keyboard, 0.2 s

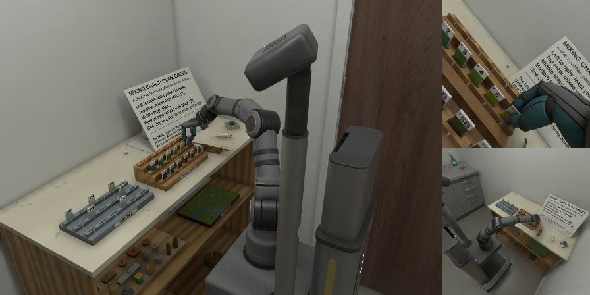R -156 659 1327, -13 99 6, -90 -14 42, 0, tips 13 33 105, 19 45 105, 4 44 106. Base. Camera 1535, -1 46 89, 100 3 0

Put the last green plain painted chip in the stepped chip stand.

> thumb 0 -2 0 index 0 2 0 middle 0 2 0
